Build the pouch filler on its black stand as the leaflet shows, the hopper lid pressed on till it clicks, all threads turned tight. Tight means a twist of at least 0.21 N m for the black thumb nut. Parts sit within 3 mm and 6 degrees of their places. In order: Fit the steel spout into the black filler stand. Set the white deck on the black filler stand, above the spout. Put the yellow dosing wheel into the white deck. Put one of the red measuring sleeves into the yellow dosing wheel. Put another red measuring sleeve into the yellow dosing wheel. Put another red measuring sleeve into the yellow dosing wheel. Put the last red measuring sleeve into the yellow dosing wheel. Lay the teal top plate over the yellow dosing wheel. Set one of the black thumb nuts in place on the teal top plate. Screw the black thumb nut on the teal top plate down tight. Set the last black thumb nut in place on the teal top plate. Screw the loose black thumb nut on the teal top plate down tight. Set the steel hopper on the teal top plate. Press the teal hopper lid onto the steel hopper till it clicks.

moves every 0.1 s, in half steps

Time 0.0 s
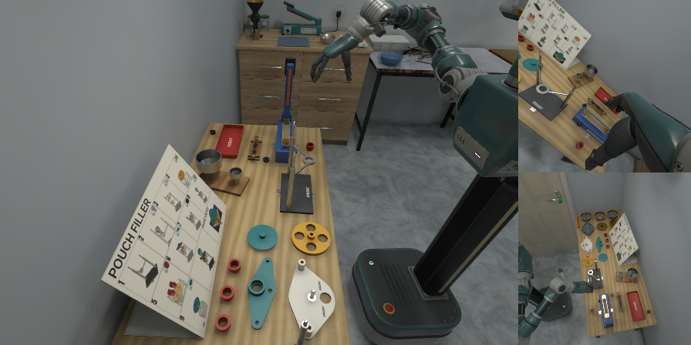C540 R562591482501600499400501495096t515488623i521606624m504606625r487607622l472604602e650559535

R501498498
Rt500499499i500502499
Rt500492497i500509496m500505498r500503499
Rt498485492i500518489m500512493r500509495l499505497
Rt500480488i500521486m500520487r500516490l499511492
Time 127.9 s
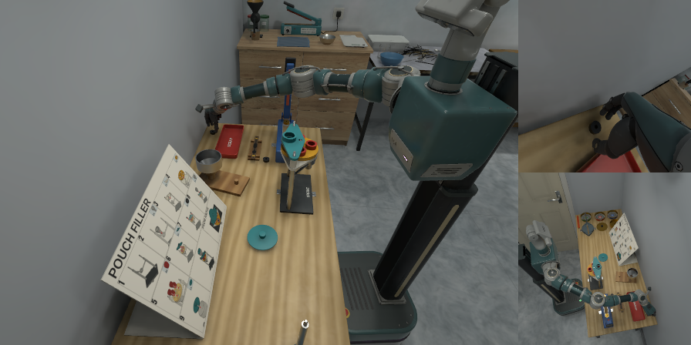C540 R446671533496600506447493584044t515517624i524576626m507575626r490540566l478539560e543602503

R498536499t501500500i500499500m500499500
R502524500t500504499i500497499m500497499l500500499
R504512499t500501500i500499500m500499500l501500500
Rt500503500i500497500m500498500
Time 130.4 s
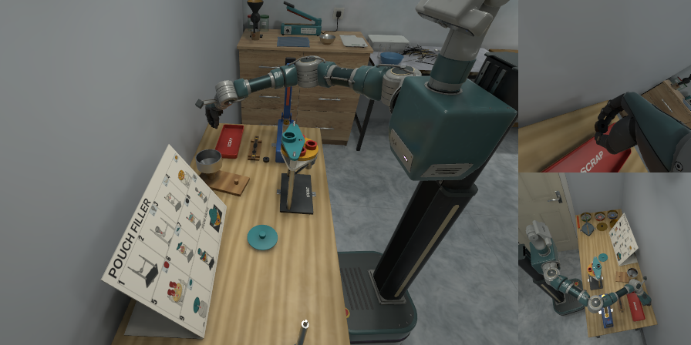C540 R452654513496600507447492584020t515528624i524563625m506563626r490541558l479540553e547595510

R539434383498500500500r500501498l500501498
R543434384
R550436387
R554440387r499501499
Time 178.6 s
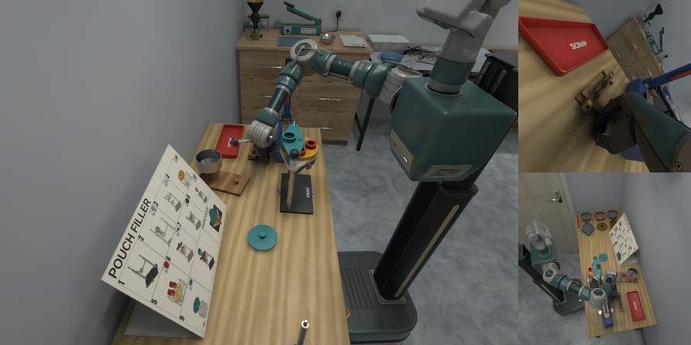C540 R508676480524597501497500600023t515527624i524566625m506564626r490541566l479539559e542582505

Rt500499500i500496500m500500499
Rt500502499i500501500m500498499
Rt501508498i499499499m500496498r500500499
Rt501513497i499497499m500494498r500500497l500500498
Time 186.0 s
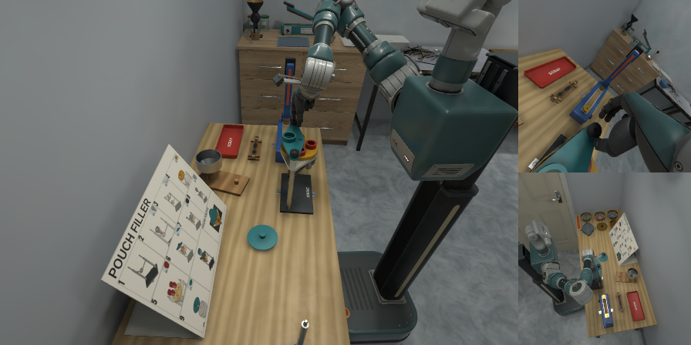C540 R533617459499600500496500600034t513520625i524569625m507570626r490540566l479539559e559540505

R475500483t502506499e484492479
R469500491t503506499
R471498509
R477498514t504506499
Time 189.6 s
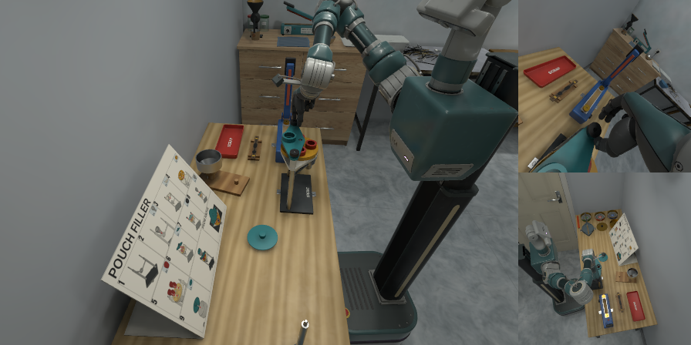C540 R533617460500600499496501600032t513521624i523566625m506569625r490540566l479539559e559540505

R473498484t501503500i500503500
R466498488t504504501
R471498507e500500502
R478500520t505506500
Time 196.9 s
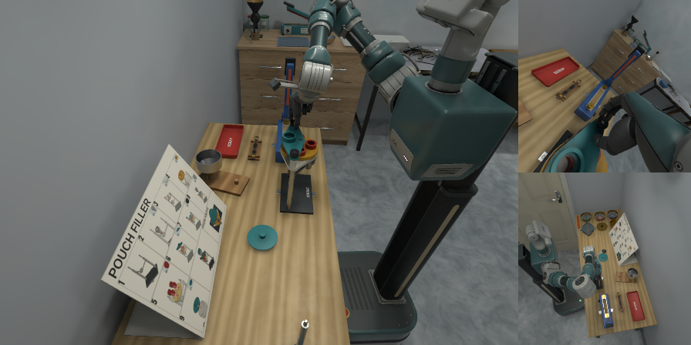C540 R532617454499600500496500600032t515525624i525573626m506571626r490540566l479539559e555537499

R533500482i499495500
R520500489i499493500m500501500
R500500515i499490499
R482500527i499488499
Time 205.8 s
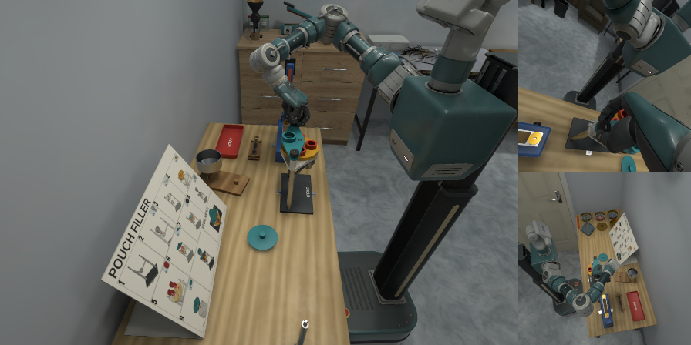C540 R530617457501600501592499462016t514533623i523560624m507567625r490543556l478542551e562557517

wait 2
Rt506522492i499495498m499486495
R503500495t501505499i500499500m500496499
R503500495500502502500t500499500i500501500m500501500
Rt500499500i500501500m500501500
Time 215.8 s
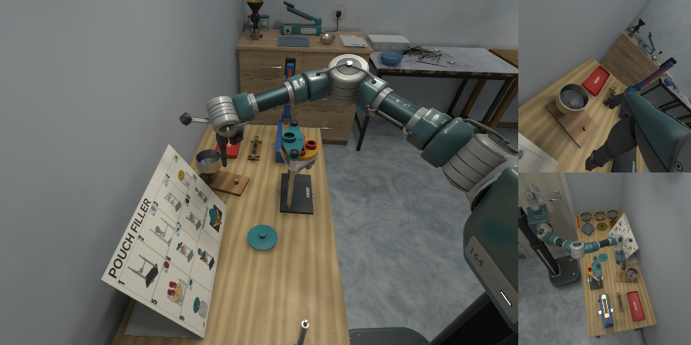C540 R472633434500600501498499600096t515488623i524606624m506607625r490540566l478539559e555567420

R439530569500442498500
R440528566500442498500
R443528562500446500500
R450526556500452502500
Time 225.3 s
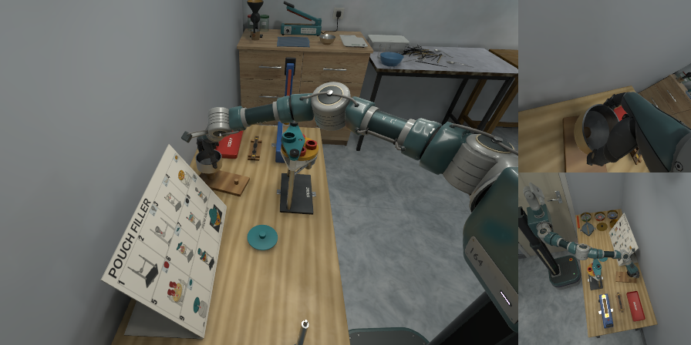C540 R454652451500600500447500585091t515494624i524599625m506600625r490540566l478539559e548583415

Rt500501501i500500501m500494501
Rm500499501
Rt500512502i500493501m500496501r500500499
Rt501524502i499488501m500492500r500500497l501500498
Rt501532500i499484501m500486499
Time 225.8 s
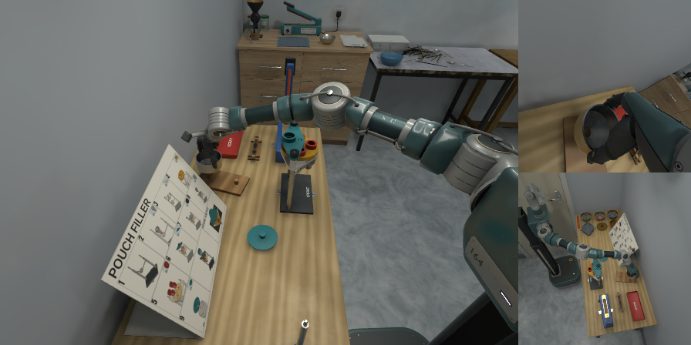C540 R454652451500600500447500585088t515496625i524599625m506599625r490540564l479539558e548583415

R503486497m500485499r500500497l501501497
R503470497t501529500i499483502r500500497
R505438497r500500497l500500498
R507410496r500500497l500500498
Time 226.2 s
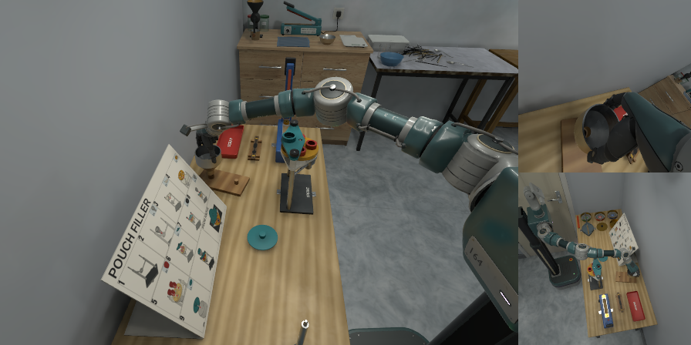C540 R454644451500600500447500585087t515497624i524599625m506599625r490540561l479540555e549580416

R521388493498498500500
R541382490498496500500r500501497l500501498
R568390485500492500500
R592406479502490500500l500501498e597462560
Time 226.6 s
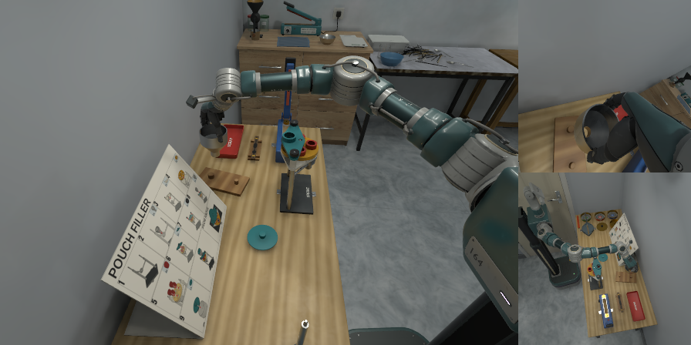C540 R464622449500600500444500583087t515497624i524599625m506599625r491541558l479541553e560569424

R605420476502490500500m500486500r499501498l500501498e603480559
R609428473500490498500e606500552
R611432472500488498500
R611430472500488498500r500502499
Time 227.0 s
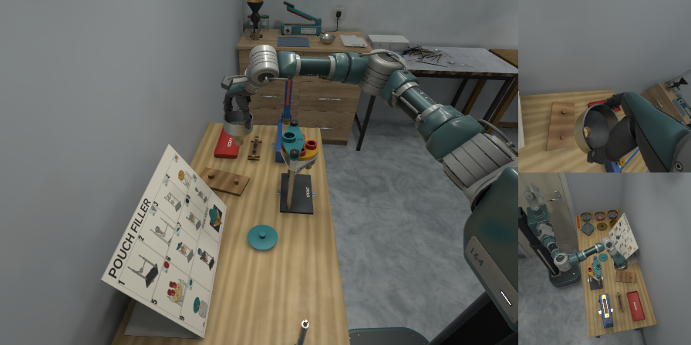C540 R486607444499600501437499578087t515497624i524599625m506599625r490542556l478542551e582568436

R611430472500488498500
R611430472500488498500
R611430474500488498500
R611430474500488498500
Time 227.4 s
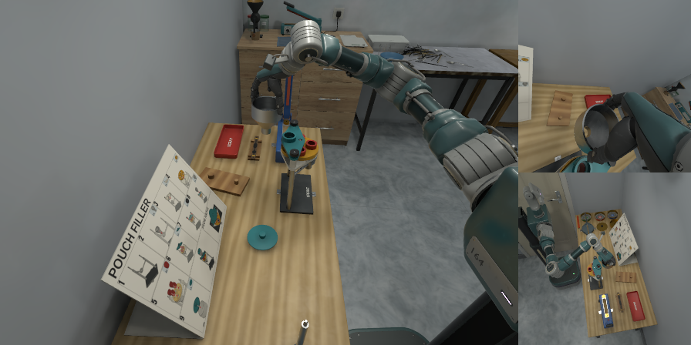C540 R509592439499600501431498572087t515497624i524599625m506599625r490543556l478542551e598577441

R603446474500490498500
R593468475499490496500
R562496483
R527518493
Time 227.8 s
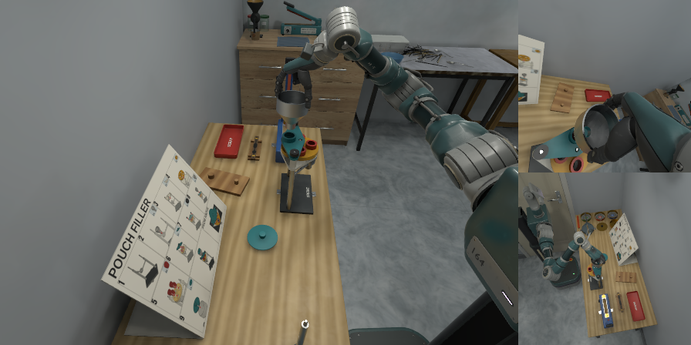C540 R525588435500600501427499568087t515497624i524599625m506599625r490543556l478542551e606585442

R505520497
R500510498
hold
hold
R503498497
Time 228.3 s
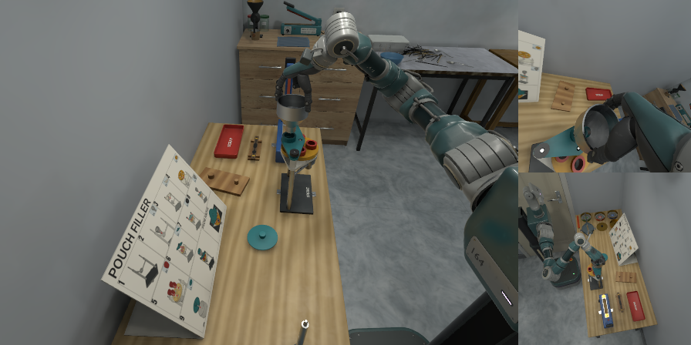C540 R525590435501600501427500568087t515497624i524599625m506599625r490543556l478542551e607587442

R501500496
R500502494502500500500
R498504492
R498504492
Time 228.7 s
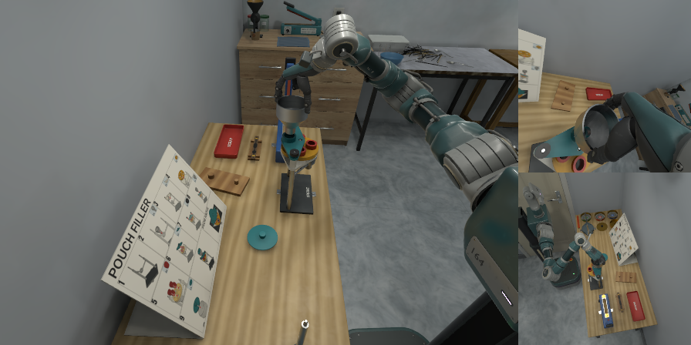C540 R524591435501600502427499568087t515497624i524599625m506599625r490543556l478542551e607586442

R498504492
R498502492502500500500
R500504494
R501508496
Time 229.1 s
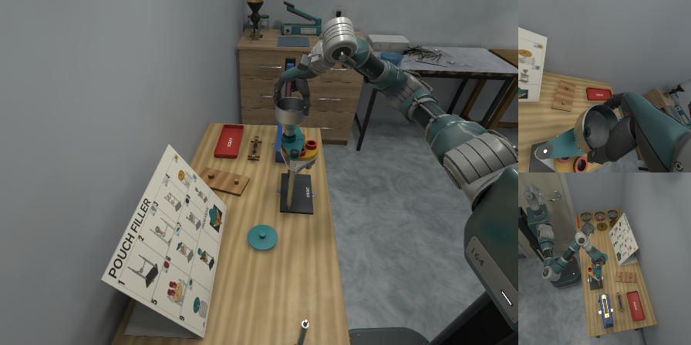C540 R524592434501600503427499568087t515497624i524599625m506599625r490543556l478542551e607586442

R501510498
R501508498
R503508497
R503508497
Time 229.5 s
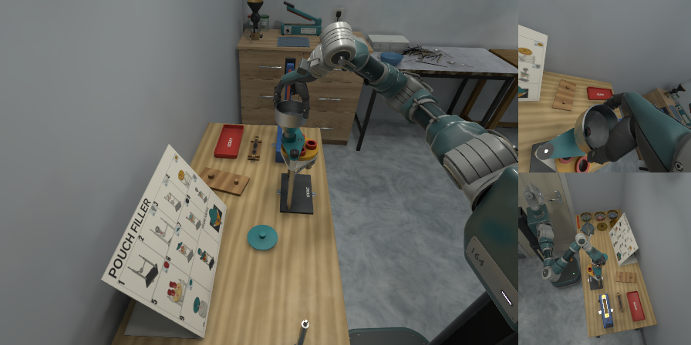C540 R524594434501600502427499568087t515497624i524599625m506599625r490543556l478542551e608587442

R501510498
R501508498
R501508498
R503508497
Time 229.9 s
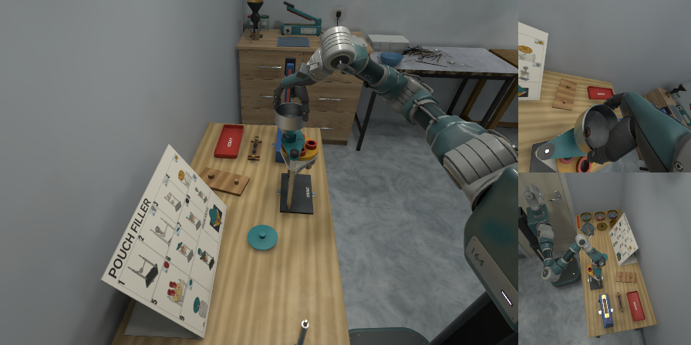C540 R523597434501600502427499568087t515497624i524599625m506599625r490543556l478542551e609588442

R504506499t500528501i498483502m501486500
hold
hold
R501502498t501524501i498485502m500488500
Rt500510501i499494501m500495500
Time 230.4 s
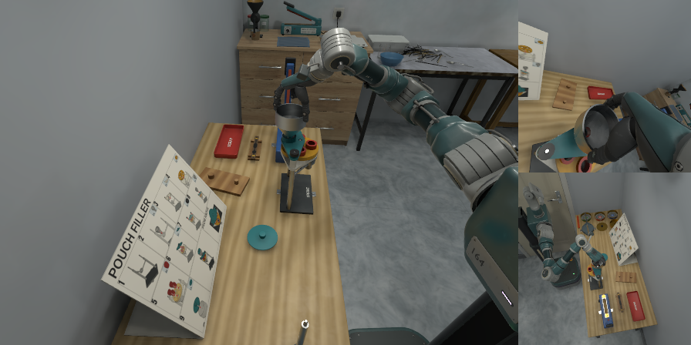C540 R524597434501600503427499568088t514496624i524599625m506599625r490543556l478542551e609588442

Rt501500500i500501500m500501500
Rt500499500i500501500m500501500
Rt500499500i500502500m500502500
Rt500499500i500502500m500502500
Rt500496500i500503500m500504500
Rt500494499i500504499m500505500r500499502l500500503
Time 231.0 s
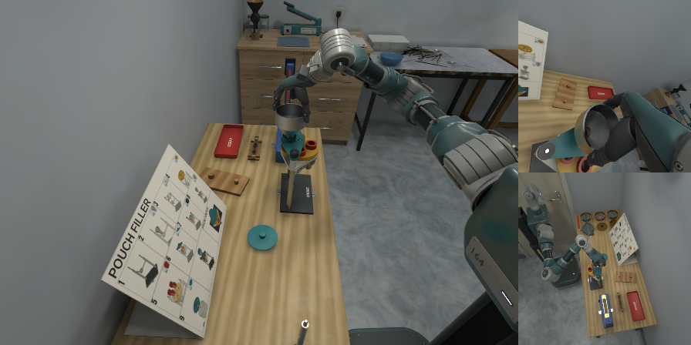C540 R524597434501600502427499568095t515492624i524603625m506602625r490543556l478542551e609589442

Rr500498506l500499504
Rr500498504l501498506
Rr500498506
Rr500499505l500500502
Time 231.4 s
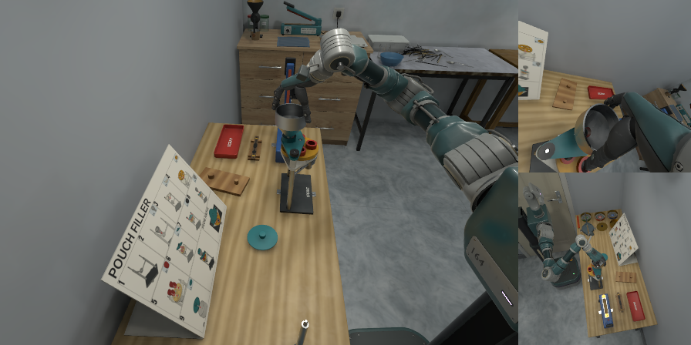C540 R524597434501600502427499568096t514488623i524606624m507606625r490541561l478540556e609589442

Rl500500502
Rr500500502
Rr500500501
Rr500500501
Rl500499501
hold
hold
hold
Rl501500500
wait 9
R501496498
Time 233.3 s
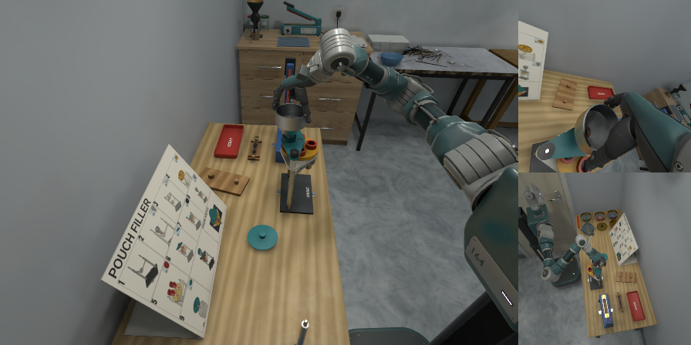C540 R524597434501600502427499568096t514487623i524606624m507606625r490540566l479539560e609588442

R501490498
R501482498
R503468497
R503456497
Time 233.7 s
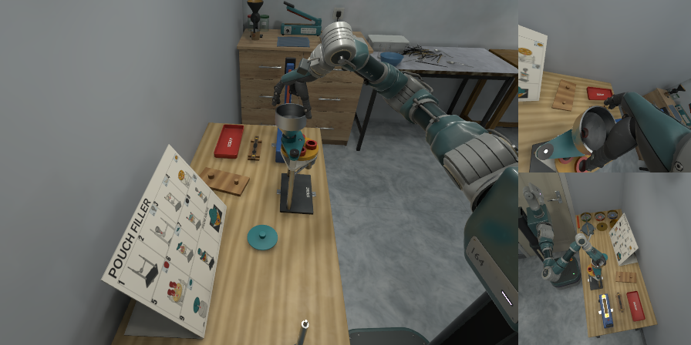C540 R524593434501600503427499568096t514487623i524606624m507606625r490540566l479539560e608587442

R501458498
R501468498
R501482498
hold
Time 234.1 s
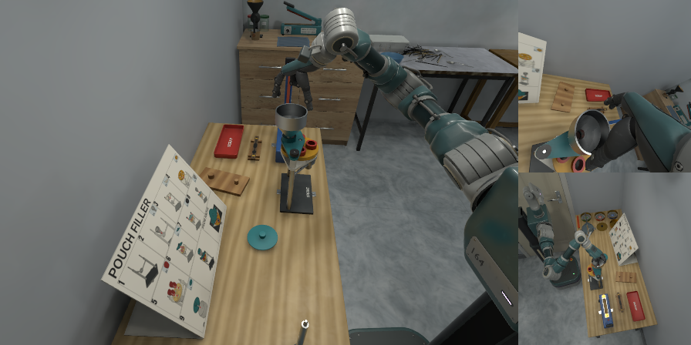C540 R523587434501600503427499568096t514487623i524606624m507606625r490540566l479539560e605584442

hold
hold
hold
R503498497
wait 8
R501484498t501510501i499490501m500494500
R501466496t501516501i499484501m500488500
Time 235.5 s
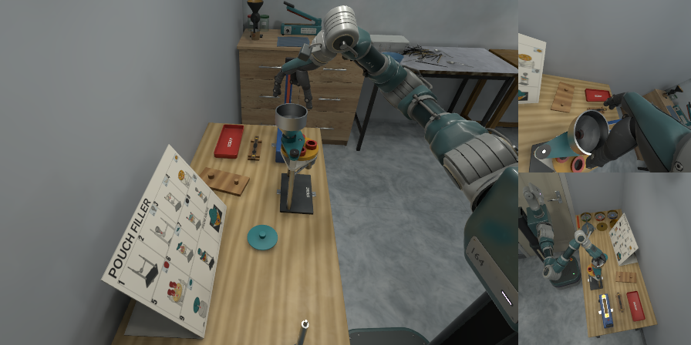C540 R523585434501600503427499568093t515493624i524599625m506603625r490540566l479539560e605583442

R499440486t500515501i500485501m500488500
R493430473t500513500i500487500m500488500
R480474443498500500500t500513500i500487500m500488500
R469536415t500513500i500488500m500488500
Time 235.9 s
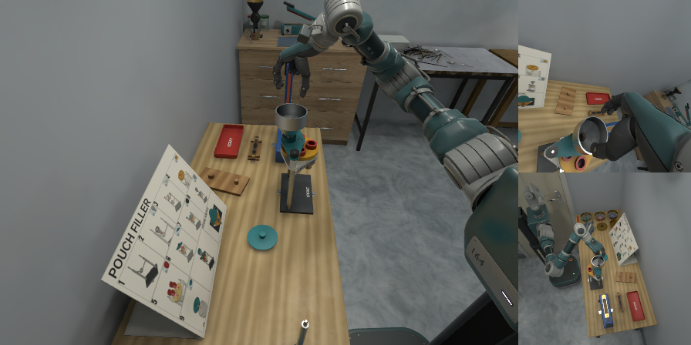C540 R520578426501600502427500568057t515511624i523581625m506586625r490540566l479539560e599575441

R466576403t500512500i500488500m500488500
R466582403t500509500i500495500m500488500
R467586407499498502500t500502500i500496500m500495500
R467588409t500502500m500495500e467480490
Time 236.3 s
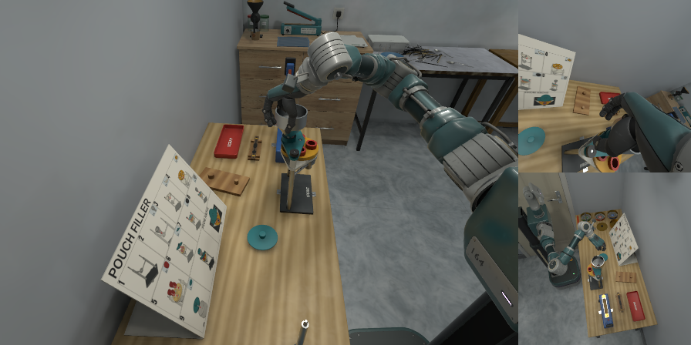C540 R513596406501600502427500568038t515520624i524573625m506575625r490540566l479539560e592573440

R470592413t500501500m500499500e457478486
R471596418498500500500t501509498i500495499m500495499r500500498l500500498
R474606428496500501500t500501500i500499500m500499500r499500500l500501500
R478610437t500509499i500495500m500495499r500500499l500500499
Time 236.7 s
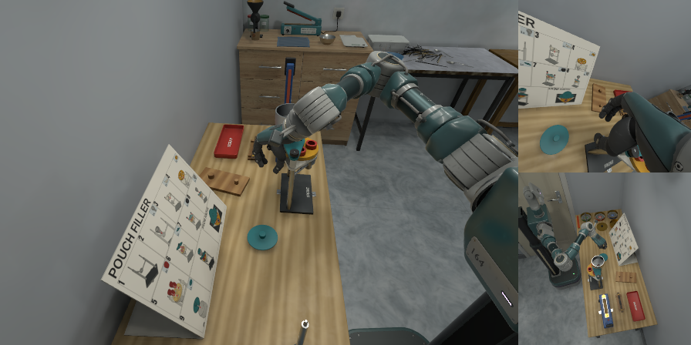C540 R507617391501600500427501568031t515525624i524569625m506571625r490540565l479539559e582569436

R483616447t499497501i500502501m500500501r500500501l500500501
R487620456i500502500
R490624467e454524483
R494624477m500501500e459526483
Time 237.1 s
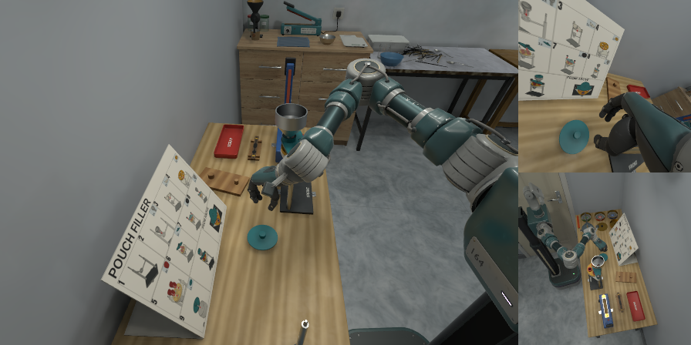C540 R504642383501600500427501568033t515523624i524571625m506571626r490540566l479539560e570573432

R499616486e466528486
R502602491500498502500
R501574498
R502546500
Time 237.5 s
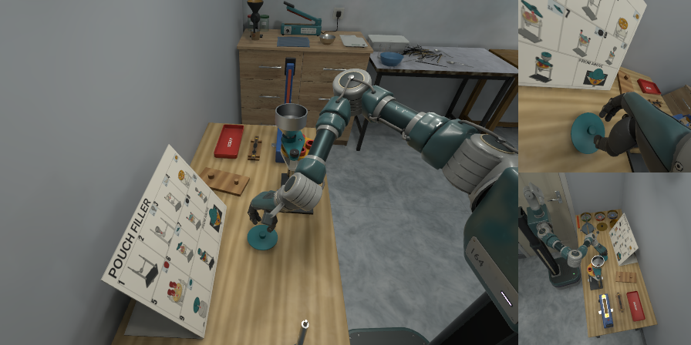C540 R504662382501600500427500568033t515523624i524571625m506571625r490540566l479539560e564579428

R502520500
hold
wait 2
R501498498
R501500498
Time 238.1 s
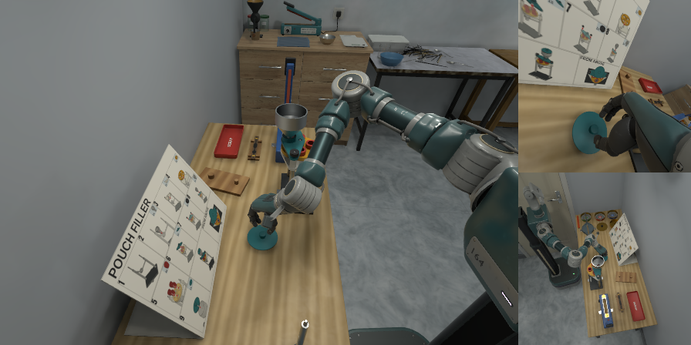C540 R504663382500600500427500568033t515523624i524571625m506571625r490540566l479539560e563580428

R502510500
R501522504
R501536504
R503544503500502500500
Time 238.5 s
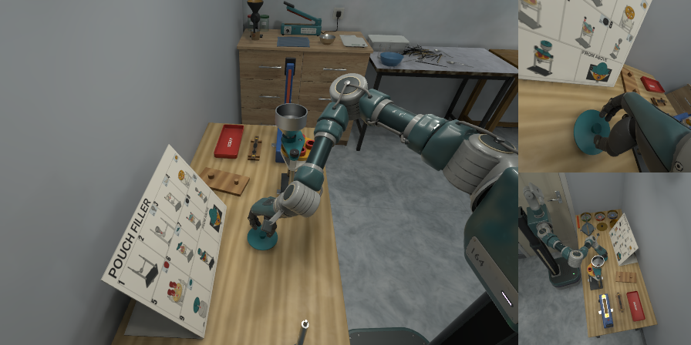C540 R504669382500600500427500568033t515523624i524571625m506571625r490540566l479539560e562582428

R502540501
R502530500
R502516500
hold
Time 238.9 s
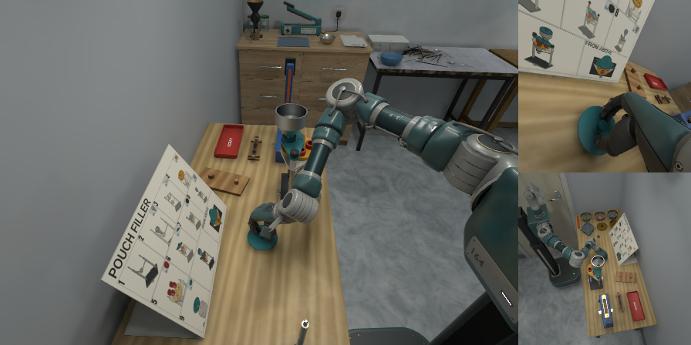C540 R504674383500600500427500568034t514522624i524571625m506571625r490540566l479539560e560585426

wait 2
Rt500503500i500498500m500497500
Rt500505500i500496500m500495500
Ri500496500m500495500
Rt500505500i500496500m500495500
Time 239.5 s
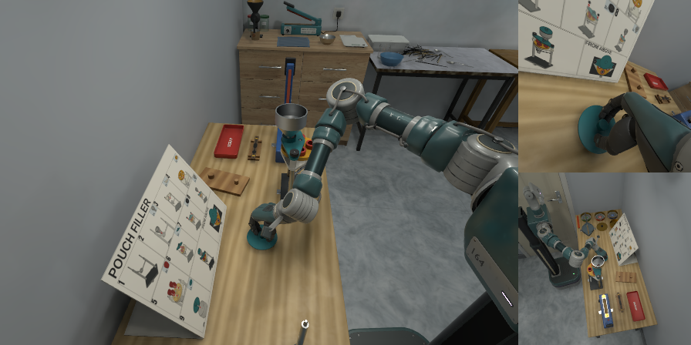C540 R504674383500600500427501568027t515525624i524568625m506567625r490540566l479539560e561585426

Rt500505500i500496500m500495500
Rt500505500i500496500m500499500
R501500498t500506500i500495500
Rt500506500i500501500
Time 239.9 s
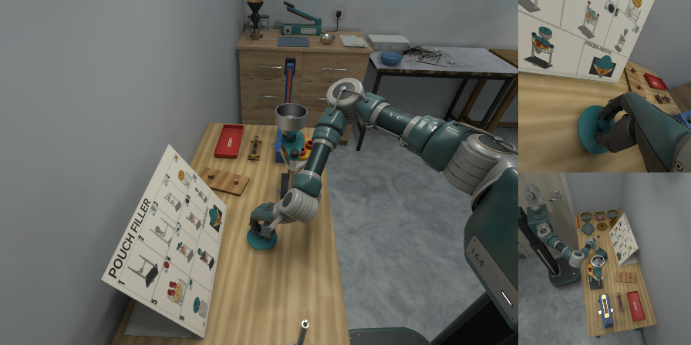C540 R504674383500600500427500569021t515529625i524564626m506565626r490540566l479539560e561585427

Rt500506500i500501500
Rt500507499
Rt500507500
Rt501504499i500497499m500497499
Rt501511496i499493498m500493497r500500498l500500498
